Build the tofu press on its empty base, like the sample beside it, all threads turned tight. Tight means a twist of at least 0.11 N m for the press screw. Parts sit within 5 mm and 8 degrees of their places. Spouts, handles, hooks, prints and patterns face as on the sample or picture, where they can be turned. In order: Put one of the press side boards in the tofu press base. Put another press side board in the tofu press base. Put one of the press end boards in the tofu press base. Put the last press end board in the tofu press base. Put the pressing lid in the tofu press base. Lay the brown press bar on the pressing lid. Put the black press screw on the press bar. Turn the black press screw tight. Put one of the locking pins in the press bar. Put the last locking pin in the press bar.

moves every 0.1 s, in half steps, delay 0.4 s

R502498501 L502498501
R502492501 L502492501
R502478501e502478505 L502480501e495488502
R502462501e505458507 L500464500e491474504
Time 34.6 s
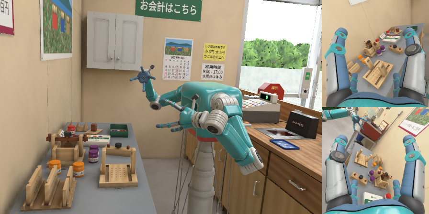C510 R477536667500507400401513501126t500427623i572500623m500572623r428500623e501587761 L513558518422508562553457573126t500573623i573500623m500427623r427500623e600601516

R502452501e505448507 L502450501e492462503
R503448499e502446505 L503446499e494458499
R501450498e501450503 L501450498e496458500
R500456500e503454504 L500456500e497460501
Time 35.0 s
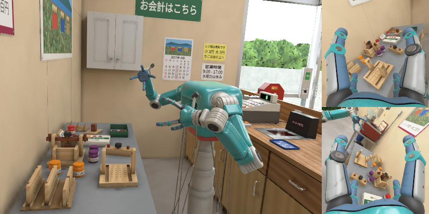C510 R477533667500507400401513501126t500427623i572500623m500572623r428500623e501585761 L513555518422508562553457573126t500573623i573500623m500427623r427500623e600599515

R502458501e504458504 L501458503e497462501
R502460501e505460503 L502460501e498464504
R500460500e505458503 L500460500e498462504
R500466500e507464504 L500466500e499466506
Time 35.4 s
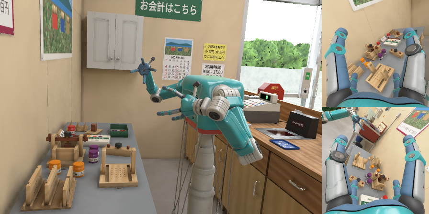C510 R478522667500507400401513501126t500427623i572500623m500572623r428500623e501573762 L513544518422508562553457573126t500573623i573500623m500427623r427500623e598590515

R500478500e507476504 L502478501e499478506
R502492501
hold
hold
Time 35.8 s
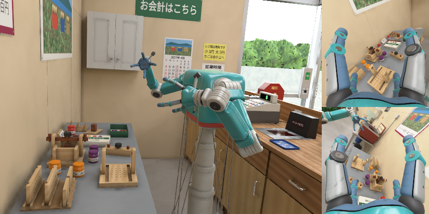C510 R478514667500507400401513501126t500427623i572500623m500572623r428500623e502564763 L513536518422508562553457573126t500573623i573500623m500427623r427500623e598582516

hold
hold
L500496500
L499498502501500498500
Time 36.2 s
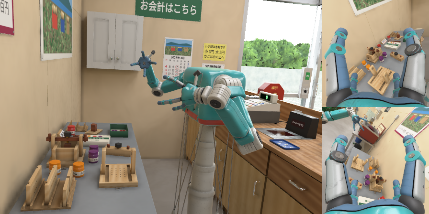C510 R478513667500507400401513501126t500427623i572500623m500572623r428500623e503561763 L513535518422508562553457573126t500573623i573500623m500427623r427500623e597579517

L495500506503502495500
L490502511507502490500
L484502514509502487500e486496497
L479504519509502482500e481496497
L476506521512502477500e480494495
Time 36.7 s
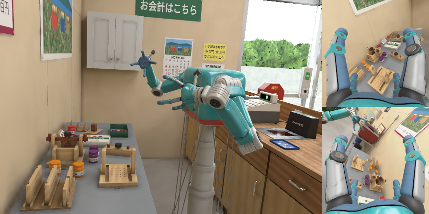C510 R477512667500507400401513501126t500427623i572500623m500572623r428500623e503561763 L513535518422508562553456572126t500573623i573500623m500427623r427500623e597579517

L474508525515502474500e479492492
L469510529515502470500e478490491
L468512533517502466500e474488489
L467514535517500462500e474486489
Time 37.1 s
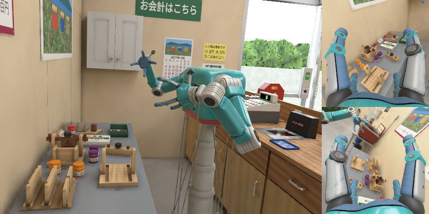C510 R477512667500507400401513501126t500427623i572500623m500572623r428500623e503560763 L509536522424513564549445568126t500573623i573500623m500427623r427500623e595578516

L467516539518498460500e471484490
L466516541517496457500e470482489
L466518541517492453500e467482490
L466522541516488450500e467478490
